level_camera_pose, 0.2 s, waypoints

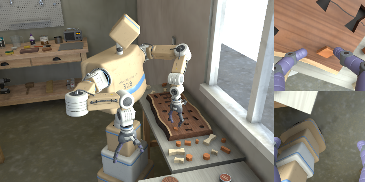R -70 829 961, 0 100 0, -86 0 -50, 126, tips 0 -74 146, 0 74 147. L 215 918 1357, 0 100 0, 62 0 -78, 44, tips 0 32 147, 0 -29 147. Base. Camera 996, -2 45 89, 100 4 0
R483707490500600500414500450126t500500500i500500500 L554730589500600500562500422044t500500500i500500500 B500500500

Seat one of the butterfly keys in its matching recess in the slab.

R482707490 L555728601500600500570500429058t500506499i500492500
